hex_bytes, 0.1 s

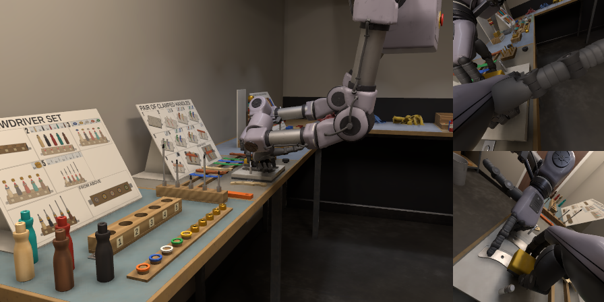R 107 300 1462, -1 100 0, -37 -1 -93, 33, tips 12 21 124, 22 69 125, 5 70 125, -12 43 56, -28 40 51. L 171 339 1345, 26 96 -8, 1 -9 -100, 77, tips 122 -1 32, 31 -147 92, 5 -41 64, -11 -38 59, -27 -36 55. Base. Camera 1196, 0 18 98, 100 0 0

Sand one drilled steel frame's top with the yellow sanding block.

8DE8047F6800800800CE28008008008008008008008008008008008008008008008008008008008008005AC800800800800800800800800800800800800800800800800800800
